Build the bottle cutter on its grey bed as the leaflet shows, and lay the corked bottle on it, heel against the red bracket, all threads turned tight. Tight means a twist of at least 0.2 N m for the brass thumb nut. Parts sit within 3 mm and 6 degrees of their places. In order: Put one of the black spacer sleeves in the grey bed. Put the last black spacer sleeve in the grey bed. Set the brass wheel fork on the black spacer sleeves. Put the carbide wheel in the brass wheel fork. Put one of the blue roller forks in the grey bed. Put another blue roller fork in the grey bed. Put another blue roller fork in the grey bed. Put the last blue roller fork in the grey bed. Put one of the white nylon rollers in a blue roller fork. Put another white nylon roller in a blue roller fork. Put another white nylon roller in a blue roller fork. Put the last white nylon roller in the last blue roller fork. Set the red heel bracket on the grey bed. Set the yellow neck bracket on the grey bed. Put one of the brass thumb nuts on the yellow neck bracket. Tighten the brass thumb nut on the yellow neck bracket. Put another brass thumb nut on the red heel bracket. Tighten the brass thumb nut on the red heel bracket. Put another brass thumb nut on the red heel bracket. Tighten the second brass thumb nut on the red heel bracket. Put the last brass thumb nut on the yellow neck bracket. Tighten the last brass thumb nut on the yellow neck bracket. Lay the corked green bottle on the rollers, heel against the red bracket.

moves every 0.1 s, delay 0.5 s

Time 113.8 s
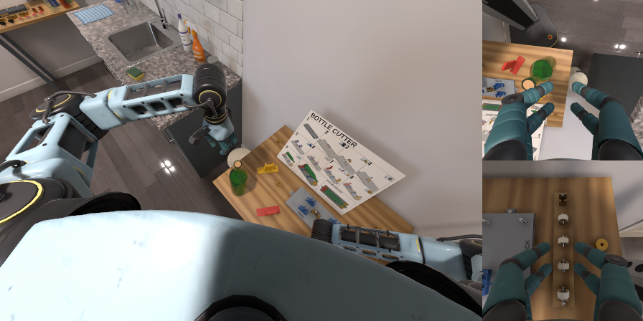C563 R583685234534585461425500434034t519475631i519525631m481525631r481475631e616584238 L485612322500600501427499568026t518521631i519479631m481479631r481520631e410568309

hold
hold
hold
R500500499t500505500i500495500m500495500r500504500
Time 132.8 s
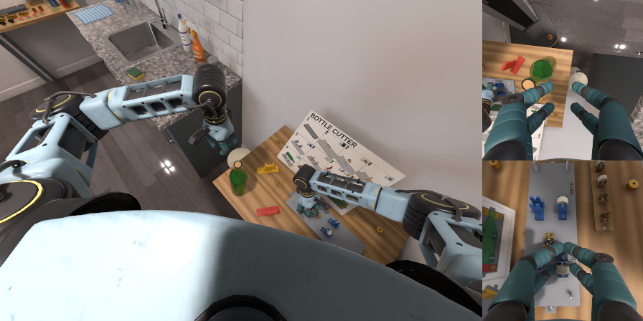C563 R577682280534586462425500434000t519495631i519509630m481518631r481483631e602589260 L485612322500600501427499568026t518521631i519479631m481479631r481520631e410568309

hold
hold
hold
Rt500500499i500499499r500503499
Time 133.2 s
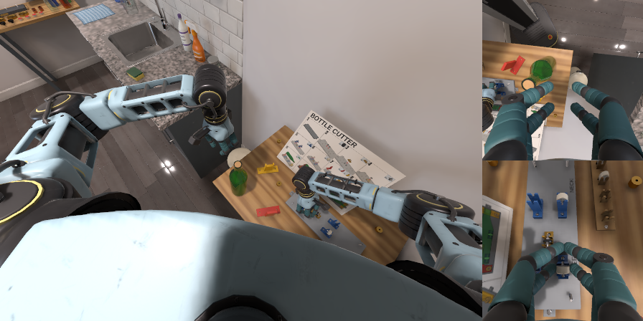C563 R576684280534586461425500434000t519495631i519509630m481518631r481483631e601590260 L485612322500600501427499568026t518521631i519479631m481479631r481520631e410568309

Rt500492500i500506500m500500499r500499499
Rt500483501i500513501m500504500r500495500
Rt500482501i500515501m500505500r500494500
Rm500505500
Rt500495500i500505500m500503500
Rt500499500r500499500
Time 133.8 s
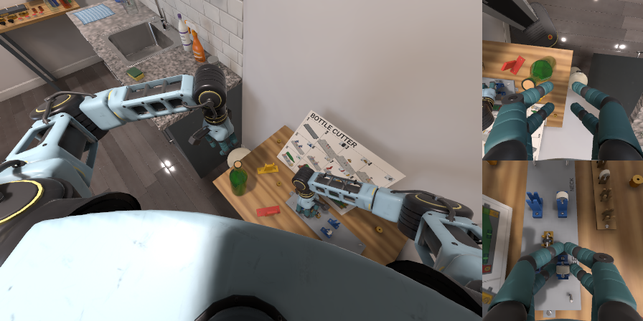C563 R576685280534586462425501434000t519495630i519509630m481518631r481483631e601590260 L485612322500600501427499568026t518521631i519479631m481479631r481520631e410568309

hold
R500497499t500501500
R500494499
R501490495e507493501
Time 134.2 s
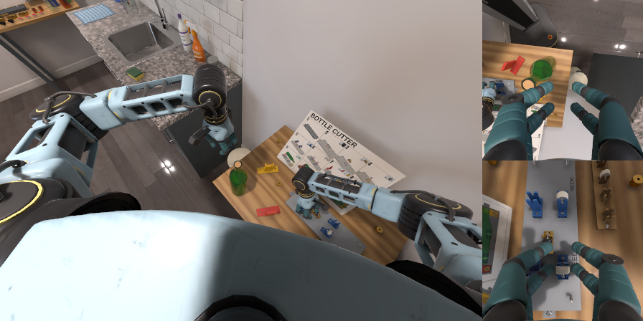C563 R576685280534586462425500434029t519477631i519522631m481522631r481478631e601590260 L485612322500600501427499568026t518521631i519479631m481479631r481520631e410568309

R503488489
R506487476
R510489461
R514492447
R518497435
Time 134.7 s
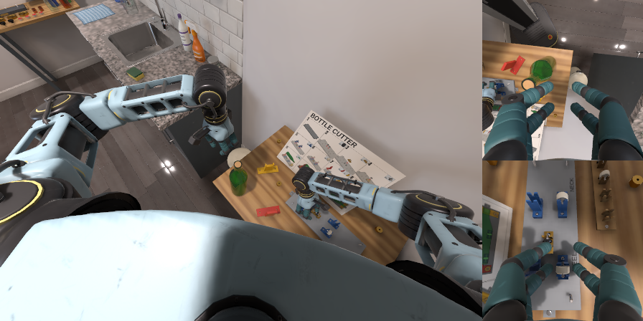C563 R577685280534586462425501434031t519477631i519524631m481523631r481477631e601590260 L485612322500600501427499568026t518521631i519479631m481479631r481520631e410568309

R520501427
R520502424499501500500
R520503424
R519504426
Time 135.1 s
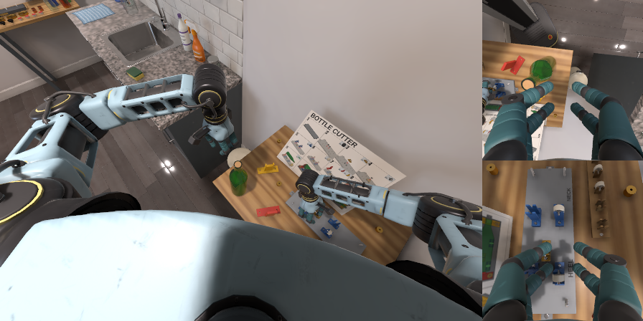C564 R578680274534586462425501434031t519477631i519524631m481523631r481477631e607586257 L485612322500600501427499568026t518521631i519479631m481479631r481520631e410568309

R517505434
R514507445
R510508460499500500500
R506508475
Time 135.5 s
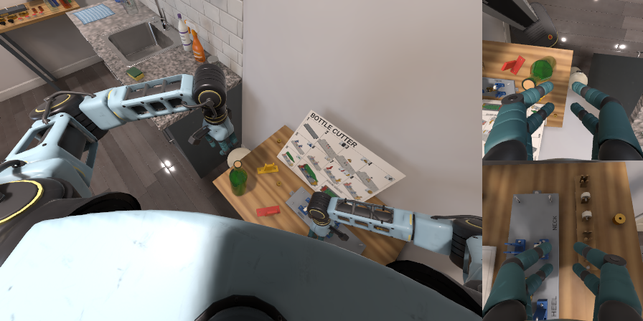C563 R584680253534586462425501434031t519477631i519524631m481523631r481477631e615583245 L484612322500600501427499568026t518521631i519479631m481479631r481520631e410568309

R503506487
hold
hold
hold
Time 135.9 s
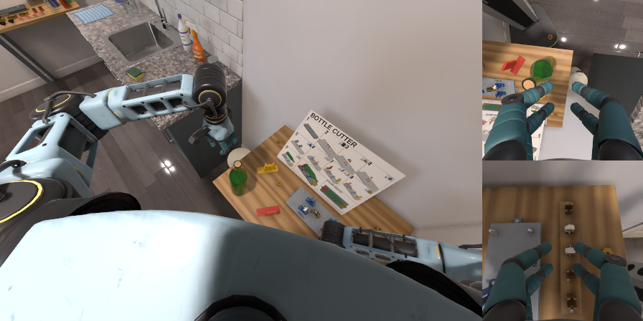C563 R590682231534586461424500435031t519477631i519524631m481523631r481477631e619579233 L484612322500600501427499568026t518521631i519479631m481479631r481520631e410568309

hold
hold
hold
hold
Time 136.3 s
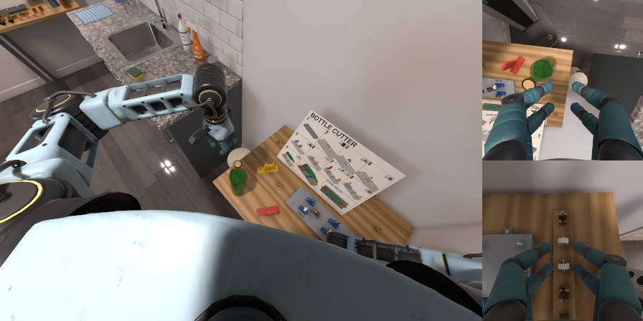C563 R592684225534585461424500435031t519477631i519524631m481523631r481477631e620579231 L485612322500600501427499568026t518521631i519479631m481479631r481520631e410568309

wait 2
R499503499500500499500t500498500i500501500m500502500r500498500
R499507499
R498513499
R498518499i500501500
R498517499
R499514499
R500508499
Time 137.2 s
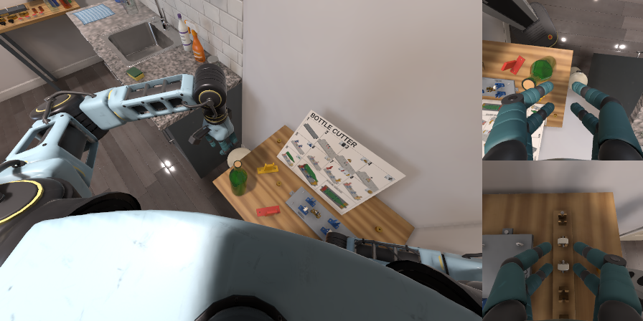C563 R592685225534585461424500435032t519476631i519524631m481524631r481476631e619579231 L485612322500600501427499568026t518521631i519479631m481479631r481520631e410568309

hold
hold
hold
Rt500505500i500495500m500496500r500505500
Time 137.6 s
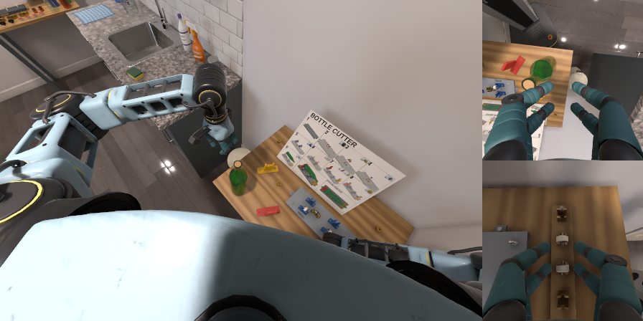C563 R591690224535585460424500435034t519475631i519525631m481525631r481475631e617583233 L485612322500600501427499568026t518521631i519479631m481479631r481520631e410568309

hold
Rt500506500i500495500m500496500r500505500
Rt500506500i500495500m500496500r500505500
Rt500506500i500495500m500496500r500505500
Rt500506500i500495500m500496500r500505500
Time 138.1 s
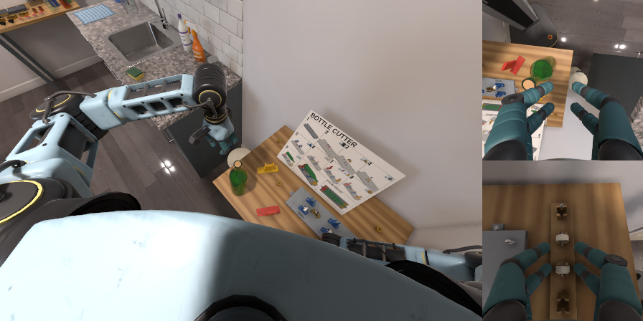C563 R591692224534585460424500435034t519475631i519525631m481525631r481475631e616584233 L485612322500600501427499568026t518521631i519479631m481479631r481520631e410568309

Rt500506500i500495500m500496500r500501500
Rt500506500i500495500m500501500
R499500499t500506500i500495500m500501500
Rt500506500i500495500
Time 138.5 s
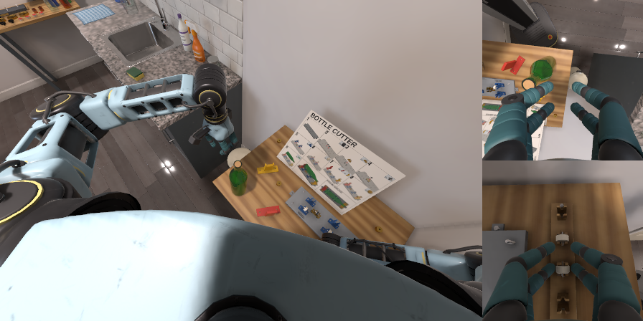C563 R591692224534585461424500435019t519483631i519519631m481520631r481481631e617584233 L485612322500600501427499568026t518521631i519479631m481479631r481520631e410568309

Rt500505500i500495500
Ri500495500
Ri500495500
Rt500504498i500495498m500494499r500507498
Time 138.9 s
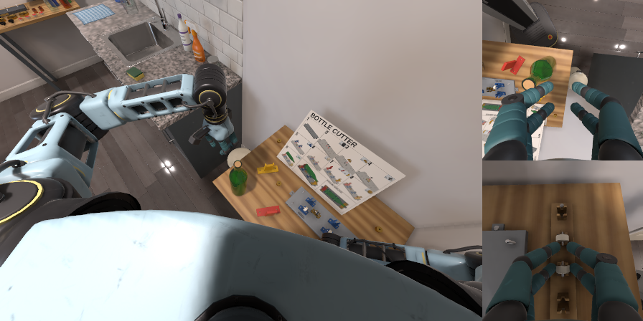C563 R591692224534585461424500435006t519490631i519513631m481519631r481482631e617584233 L485612322500600501427499568026t518521631i519479631m481479631r481520631e410568309

R499499499
R499496499t500505498i500495497r500507498
R499492499
R499488499m500495498e505492501
R499485499
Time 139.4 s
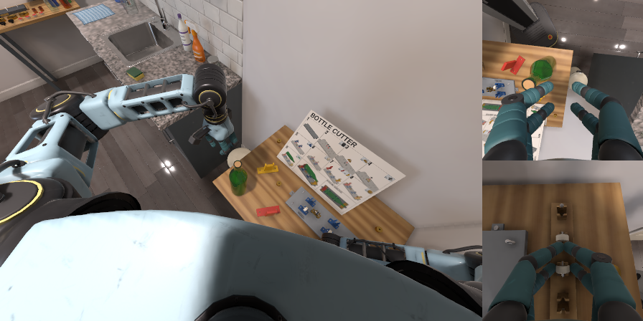C563 R591692224535585461424500435000t519495632i519508632m481519631r481482631e616584233 L485612322500600501427499568026t518521631i519479631m481479631r481520631e410568309

R500486500
R501487503
R504488510t500503498i500495498
R508487519
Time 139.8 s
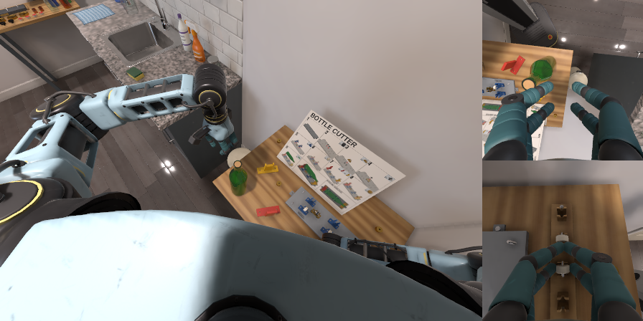C563 R591690224534585461424500435000t519496631i519508631m481518631r481483631e617583233 L484612322500600501427499568026t518521631i519479631m481479631r481520631e410568309

R513486533
R518485546
R522486556
R525487563t500503499i500496498
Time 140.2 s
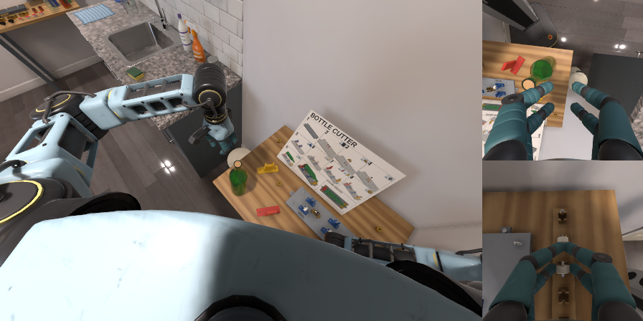C563 R591686225534585461424500435000t519496631i519508631m481518631r481483631e619580233 L485612322500600501427499568026t518521631i519479631m481479631r481520631e410568309

R525490564
R524492561
R520495551
R515498540t500502499
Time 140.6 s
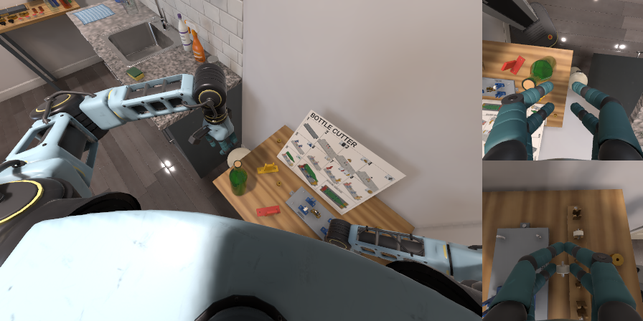C563 R596681236534585461424500435000t519496631i519508631m481518631r481483631e620577234 L485612322500600501427499568026t518521631i519479631m481479631r481520631e410568309

R509502526
R505504514
hold
hold
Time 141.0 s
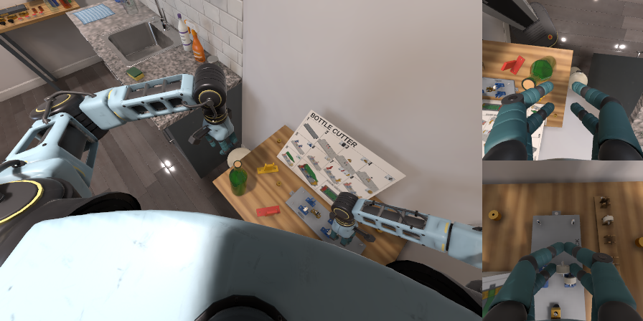C563 R604678256534585460424500435000t519496631i519509631m481518631r481483631e620575239 L484612322500600501427499568026t518521631i519479631m481479631r481520631e410568309

hold
hold
hold
R499499499500499500500
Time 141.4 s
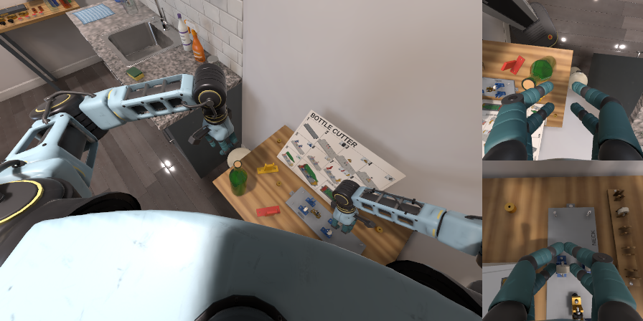C563 R608679265534585460424500435000t519496631i519509631m481518631r481483631e619576243 L484612322500600501427499568026t518521631i519479631m481479631r481520631e410568309

hold
hold
R500500499501500500500i500497498
R500501500
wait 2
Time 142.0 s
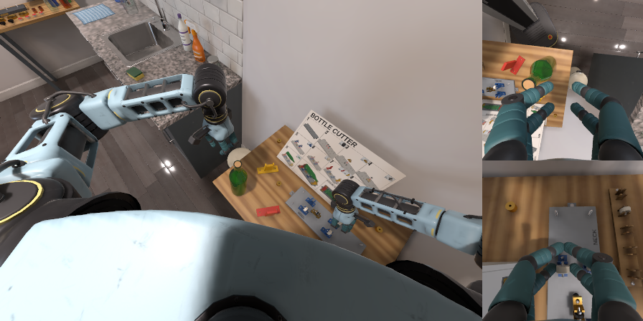C563 R608679265535585461425500434000t519496631i519509631m481518631r481483631e618577244 L484612322500600501427499568026t518521631i519479631m481479631r481520631e410568309

R500501499
R500503499
R500504499
R499505499
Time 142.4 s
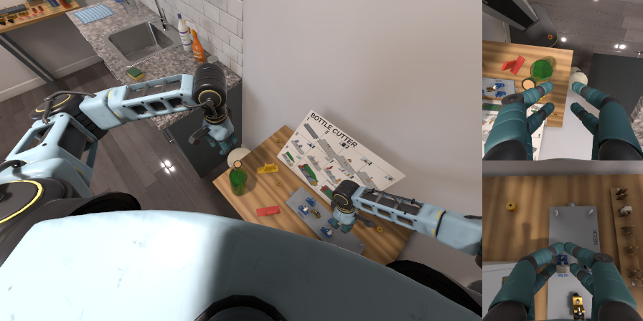C563 R608680265535585461425501434000t519496631i519509631m481518631r481483631e618577244 L484612322500600501427499568026t518521631i519479631m481479631r481520631e410568309

hold
hold
hold
hold
hold
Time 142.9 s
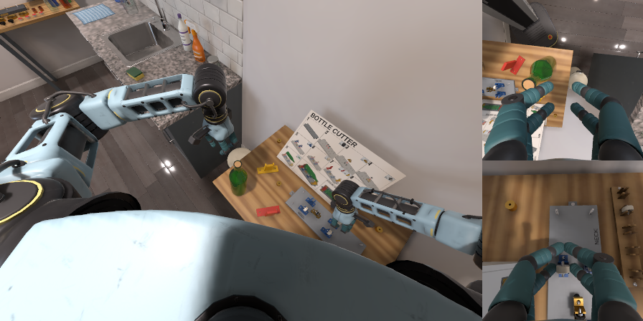C563 R608680266535585461425501434000t519496631i519509630m481518631r481483631e618577244 L484612322500600501427499568026t518521631i519479631m481479631r481520631e410568309

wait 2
R500502499
R500504499e498500505
R500507499
R499507500
R499506500
R499504500
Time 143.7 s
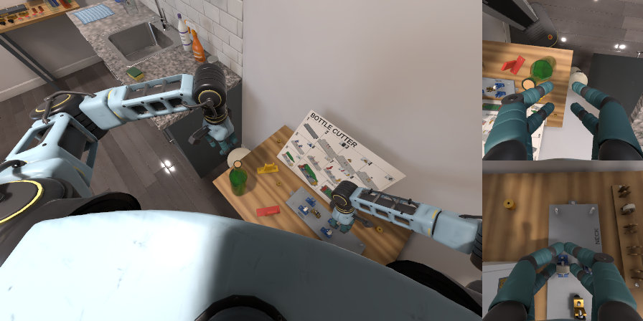C563 R608681265535585461425501434000t519496631i519509630m481518631r481483631e618578244 L484612322500600501427499568026t518521631i519479631m481479631r481520631e410568309

hold
R499501499
hold
hold
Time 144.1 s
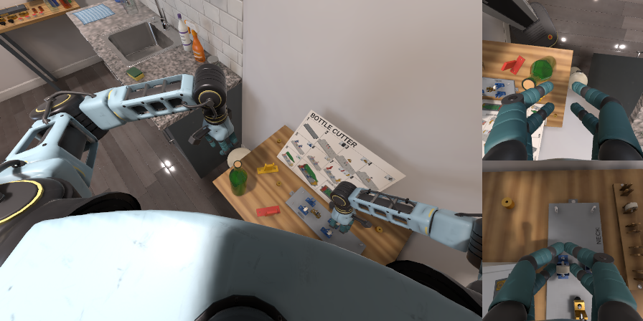C563 R608684265535585461425501434000t519496631i519509630m481518631r481483631e617578246 L484612322500600501427499568026t518521631i519479631m481479631r481520631e410568309

hold
hold
Rt500500499i500498499m500496499r500505498
Rt500491500i500505500m500500499r500501499
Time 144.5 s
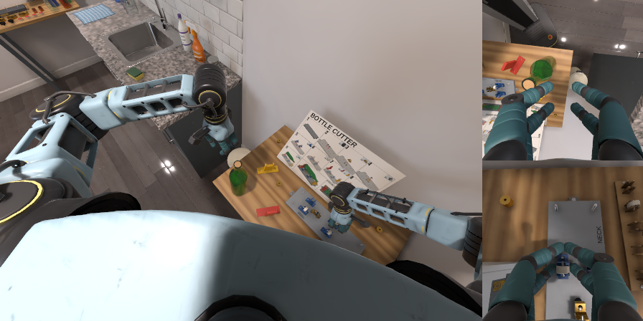C563 R608685266535585461425501434000t519496631i519509630m481518631r481483631e616579246 L484612322500600501427499568026t518521631i519479631m481479631r481520631e410568309

Rt500482501i500513501m500504500r500496500
Rt500482501i500515501m500505500r500494500
Rt500488500r500494500
hold
Rt500499500i500502500r500499500
hold
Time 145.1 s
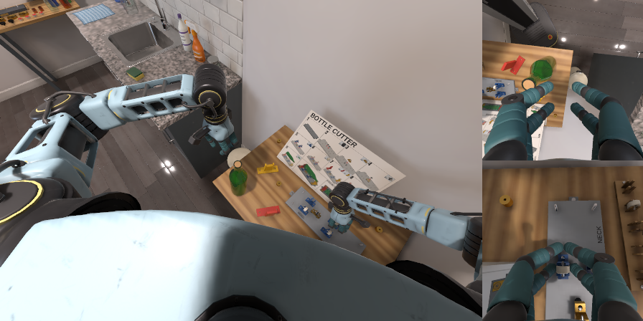C563 R608685266535585461425501434004t519491631i519511630m481519631r481483631e616579246 L484612322500600501427499568026t518521631i519479631m481479631r481520631e410568309

R500498499
R500494499t500501500i500499500
R500489498
R499484495
R497482488
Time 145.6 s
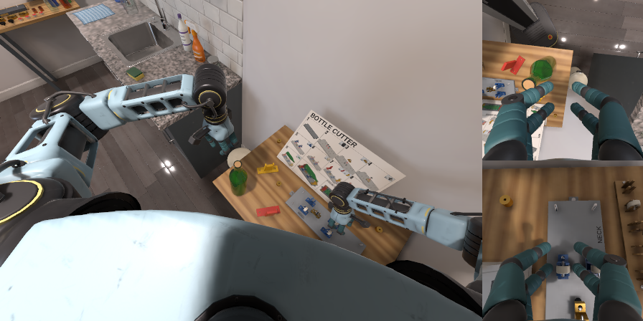C563 R608685266535585461425501434032t519476631i519524631m481523631r481477631e616579246 L484612322500600501427499568026t518521631i519479631m481479631r481520631e410568309

R496482476
R493487461
R491494445
R489501433
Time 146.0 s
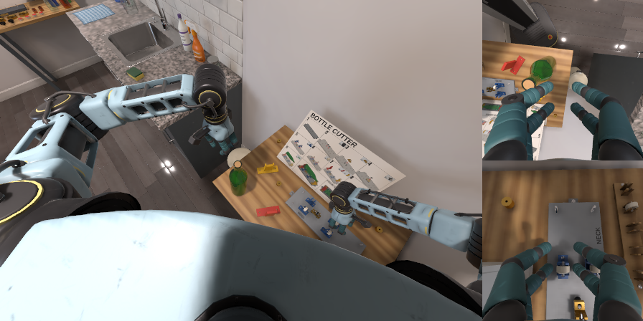C563 R608683265535586461425501434031t519476631i519523631m481523631r481477631e617578245 L484612322500600501427499568026t518521631i519479631m481479631r481520631e410568309

R488505426
R487507425
R487509426
R488510433
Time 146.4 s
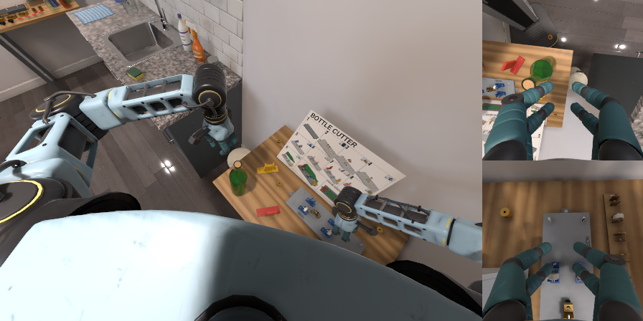C563 R607678257535586462425501434030t519477631i519523631m481523631r481477631e620574240 L484612322500600501427499568026t518521631i519479631m481479631r481520631e410568309

R490511444
R493510460
R495509474
R497506487
